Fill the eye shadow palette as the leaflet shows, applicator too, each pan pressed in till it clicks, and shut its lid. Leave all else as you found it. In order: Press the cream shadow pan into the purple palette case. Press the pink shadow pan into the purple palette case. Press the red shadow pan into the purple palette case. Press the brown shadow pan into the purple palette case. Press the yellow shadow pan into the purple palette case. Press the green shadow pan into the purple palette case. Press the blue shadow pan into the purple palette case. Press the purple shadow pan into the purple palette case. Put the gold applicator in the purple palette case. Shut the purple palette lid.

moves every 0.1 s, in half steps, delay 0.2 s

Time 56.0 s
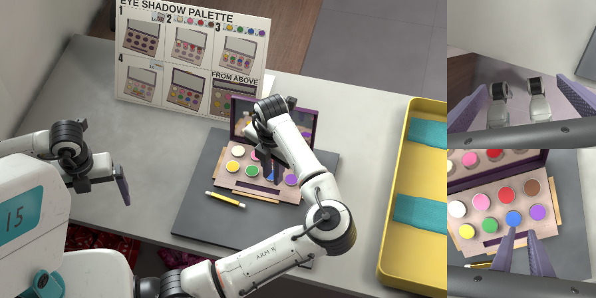C556 R505835457501600500573500431022e530764386 L404818431500600500599500516128e332763415

R445500488499558501500e491484511
R445500488501558501500e491486511
R447500489501560501500e488482514
R447500486499560501500
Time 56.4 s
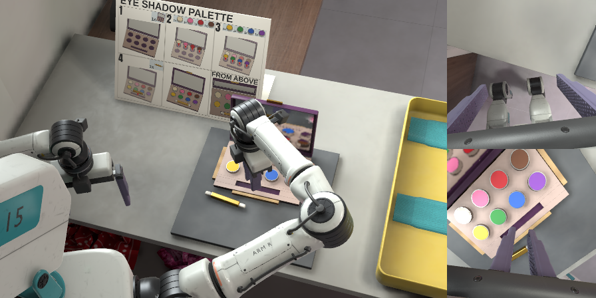C556 R493835454501600500535500406022e528760388 L404818431500600500599500516128e332763415

R445504488500558503500
R450506489501556501500
R461516490500552500500
R475524493500542500500
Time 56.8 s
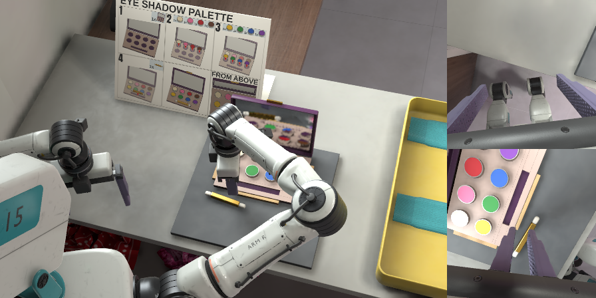C556 R482835451501600500495500400022e525755392 L404818431499600500599501516128e332763415

R487518498500524503500
hold
hold
hold
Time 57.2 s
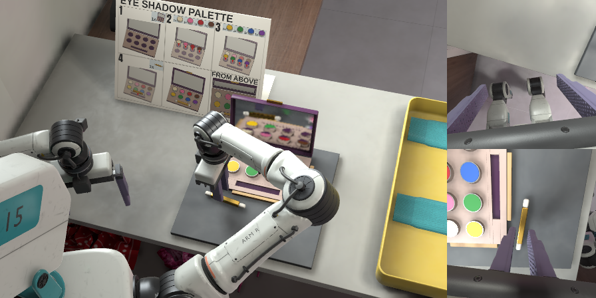C556 R474839449500600500460500408022e522751395 L404818431500600500599500516128e332763415

R500512500
R500526500
R500526500
R500518500
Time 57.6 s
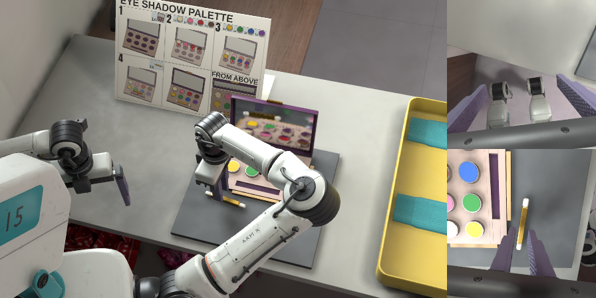C556 R474839449500600500460500408022e522752395 L404818431500600500599500516128e332763415

R500510500
hold
hold
R500500500500500500478
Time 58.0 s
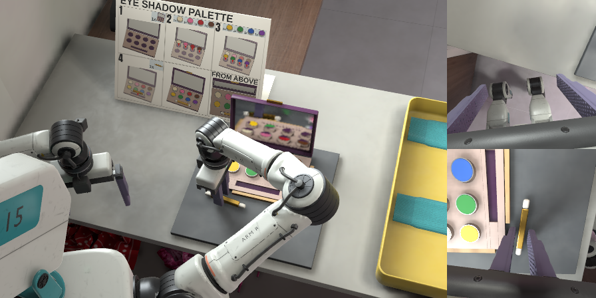C556 R474845449500600500460500408022e522753396 L404818431500600500599500516128e332763415

hold
hold
hold
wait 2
R500496500
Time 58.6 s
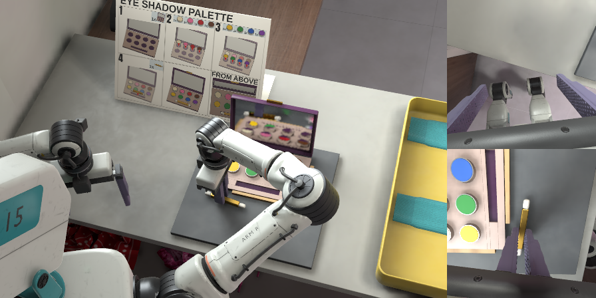C556 R474845449500600500460500408011e522753396 L404818431500600500599500516128e332763415

R500480500
R506462503
R531456510500496500500
R560460518500492500500
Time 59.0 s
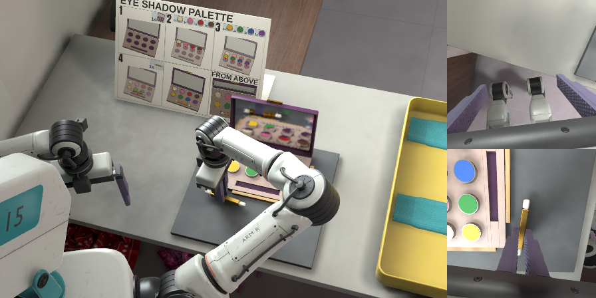C556 R474842449500600500460500408011e522752396 L404818431500600500599500516128e332763415

R578478526500490500500e522526477
R581500526500488497500e518528487
R560518518500488497500e510522496
R534526510500490497500e504514502
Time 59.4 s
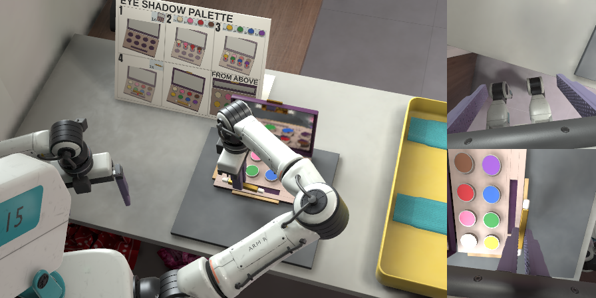C556 R488835454499600500466500406011e526755390 L404818431500600500599500516128e332763415

R513518505
hold
R500500500
hold
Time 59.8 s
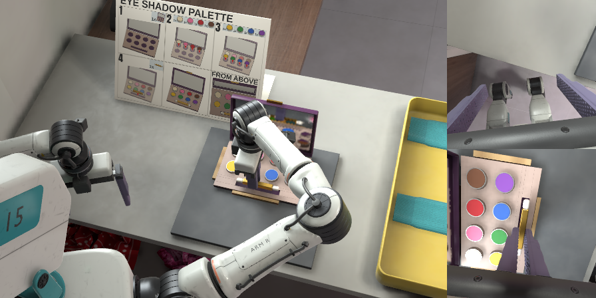C556 R495839456500600500471500404011e527759390 L404818431500600500599500516128e332763415

hold
R499508501
R499516501
R501518501
R500516500
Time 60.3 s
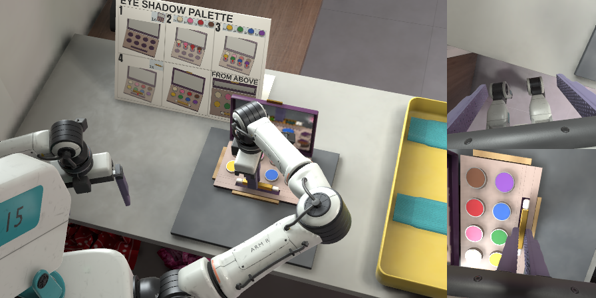C556 R494840456500600500471500404011e527759390 L404818431500600500599500516128e332763415

R500512500
R500510500
R500506500
hold
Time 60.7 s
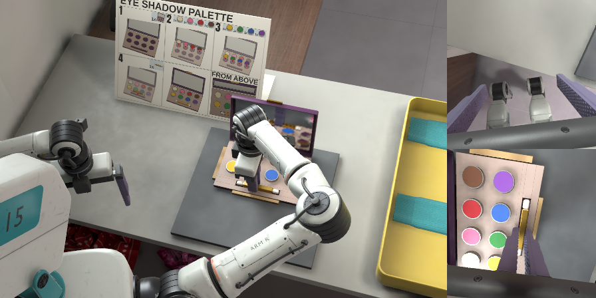C556 R495843456500600500471500404011e527760391 L404818431500600500599500516128e332763415

hold
R500502500
R500500500500500500510
R500498500500500500508
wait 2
R500500500
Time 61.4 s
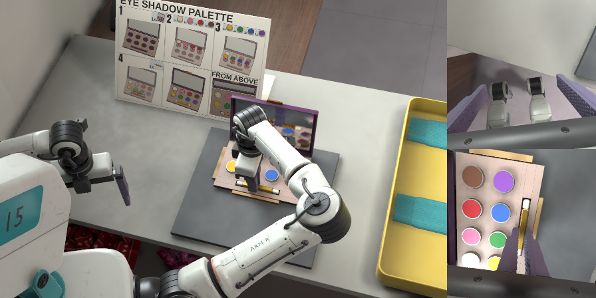C556 R494843456500600500471500404011e527760390 L404818431500600500599500516128e332763415

hold
R500496500
R500478500
R501456504500500500481
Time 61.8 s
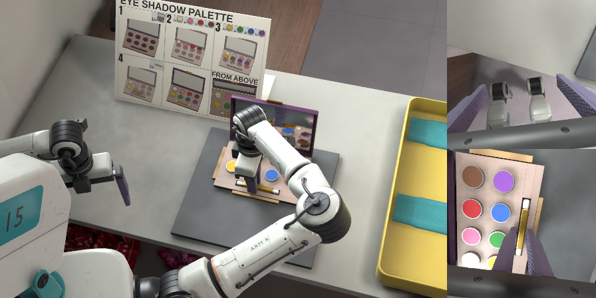C556 R494843456500600500471500404019e527760390 L404818431500600500599500516128e332763415

R508432520501500499500
R515416538506500497500
R519414550509500498500
R524418559509500498500
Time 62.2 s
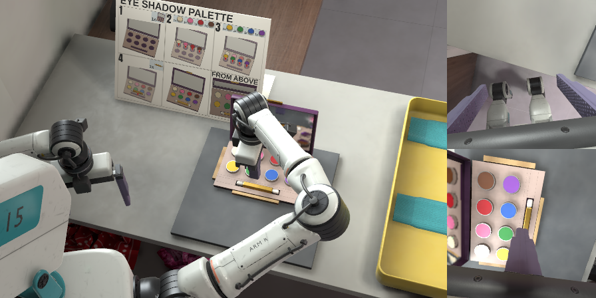C556 R496831460501600502471502404000e526757390 L404818431500600500599500516128e332763415

R525420563510500496500
R525422566510500496500
R526430573510500496500e461476538
R529444582510500496500e457486548
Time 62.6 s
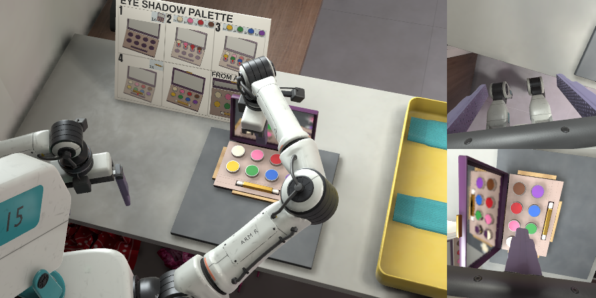C556 R501812473502600509471509405000e521748394 L404818431500600500599500516128e332763415

R530468592510500496500
R529494598512500495500
R526530585512500495500
R521560562513500496500
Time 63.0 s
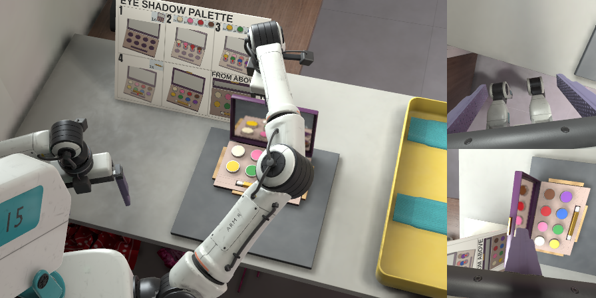C556 R507802492504599516472516405000e510745405 L404818431499600500599500516128e332763415

R515564535513500496500
R508554512510500496500
R501530501
hold
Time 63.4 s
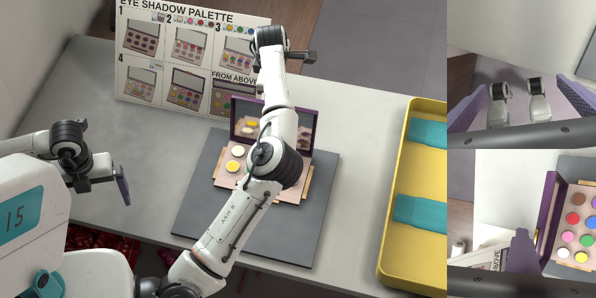C556 R511814503507597523473524407000e506750413 L404818431500600500599500516128e332763415

hold
hold
hold
R493492477497500500500
R485486454494500503500
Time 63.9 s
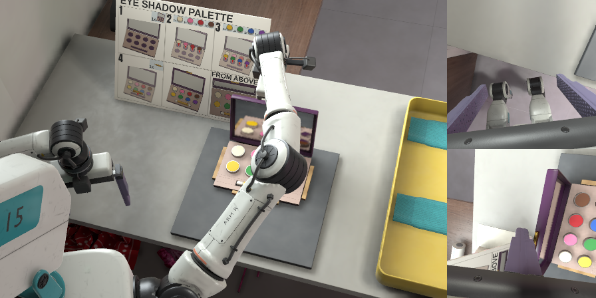C556 R511816503507597525473526407000e508750411 L404818431500600500599500516128e332763415

R482484435490500504500
R478488423487500504500e530490459
R476500417483502505500e532500460
R474512415481502506500
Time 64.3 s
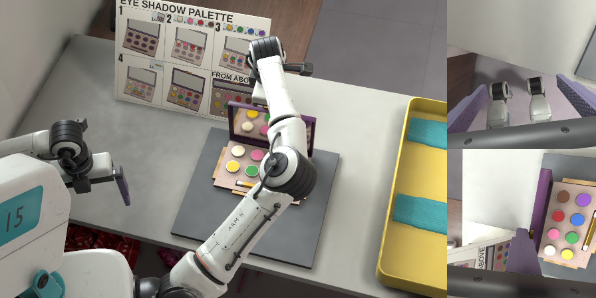C556 R507813492506598520473521406000e512748406 L404818431500600500599500516128e332763415

R477526421481500506500
R478536425481500506500
R479548432483500505500
R483556440487500504500
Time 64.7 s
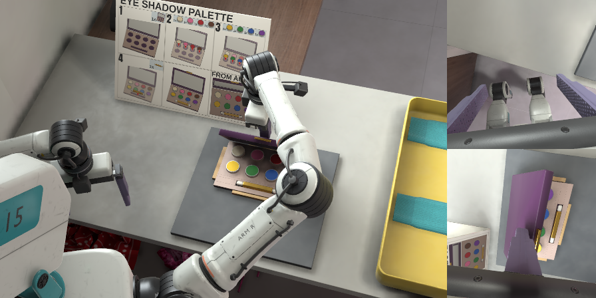C556 R502817474502600507471508404000e519748397 L404818431500600500599500516128e332763415

R485562451
R488562463
R491552476
R495540486
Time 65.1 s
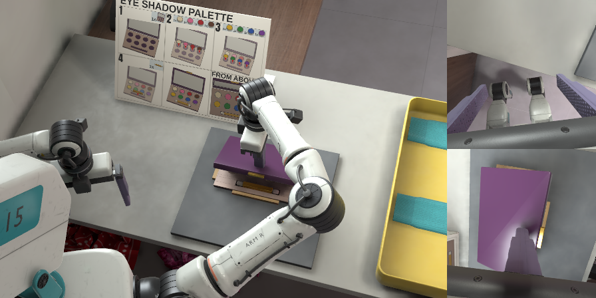C556 R498830462500600500471500404000e524753392 L404818431500600500599500516128e332763415

R498530491
R500520494
R500512497
R500508500
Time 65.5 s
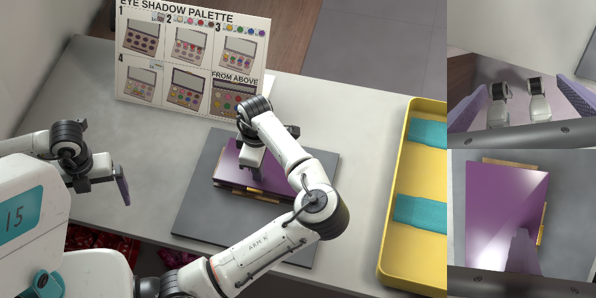C556 R497838459500600500471500404000e526757391 L404818431500600500599500516128e332763415

R500504500
R500502500
R500502500e503508500
R500502500
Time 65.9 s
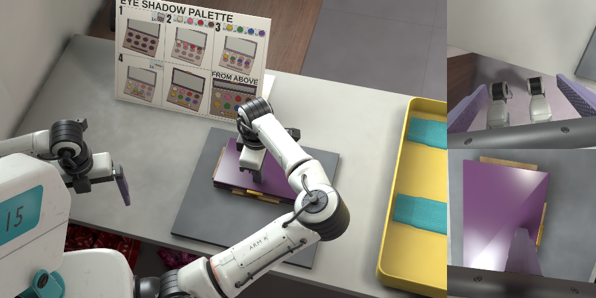C556 R497839458500600500471500404000e527758391 L404818431500600500599500516128e332763415

R500504500
hold
R500502500
R500504500
hold
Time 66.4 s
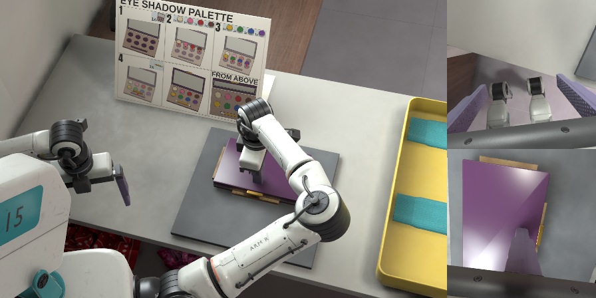C556 R497840458500600500471500404000e527759391 L404818431500600500599500516128e332763415

hold
R500484500
R499464499500500500540
R496440493500500500540
R495428483500500500540
R492432467500500500540
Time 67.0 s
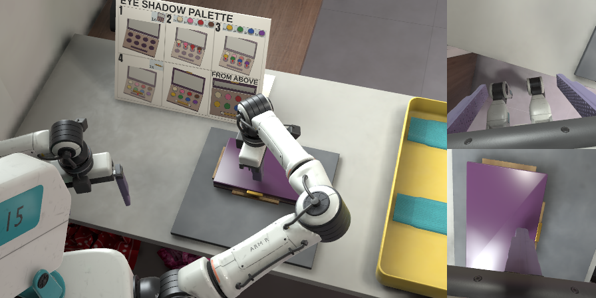C556 R497834458500600500471500404000e527758390 L404818431500600500599500516128e332763415

R487442453500500500540
R483452443499500499540
R482458438497500500540
R484466447497500500540
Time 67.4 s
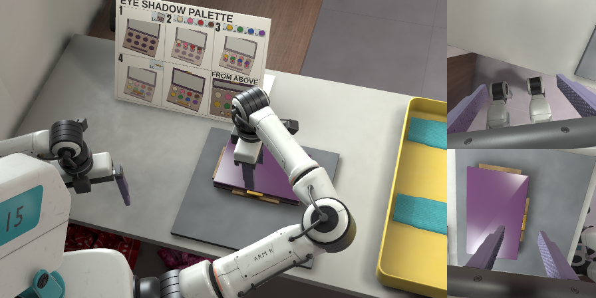C556 R495820450500600501471501404073e529757384 L404818431500600500599500516128e332763415

R488476460497500500526
R494488478
hold
hold
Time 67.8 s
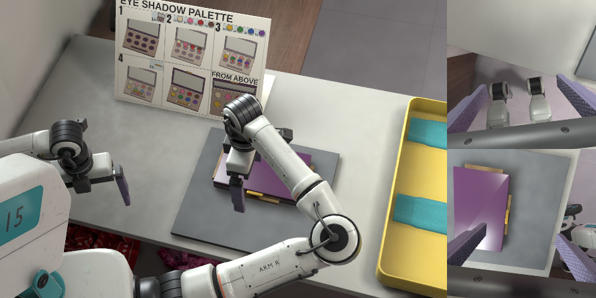C556 R492813440500600500471500404128e532761378 L404818431500600500599500516128e332763415

hold
hold
hold
hold
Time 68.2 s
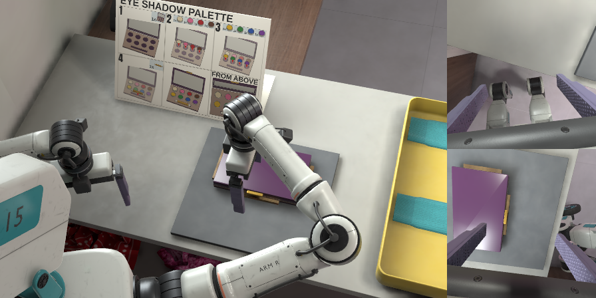C556 R492813439500600500471500404128e532761378 L404818431500600500599500516128e332763415

hold
hold
hold
hold
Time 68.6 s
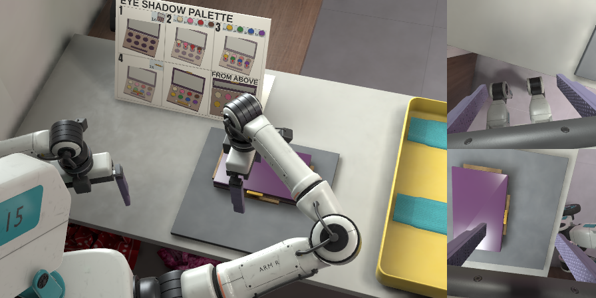C556 R492813439500600500471500404128e532761378 L404818431500600500599500516128e332763415

hold
hold
hold
hold
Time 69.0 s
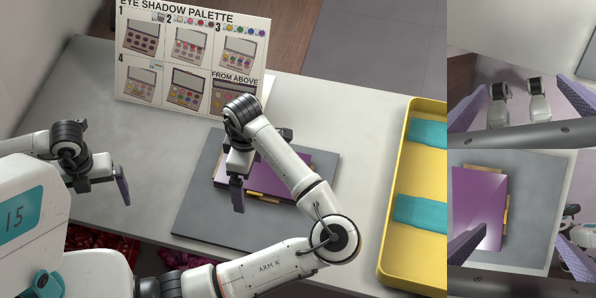C556 R492813439500600500471500404128e532761378 L404818431500600500599500516128e332763415

done
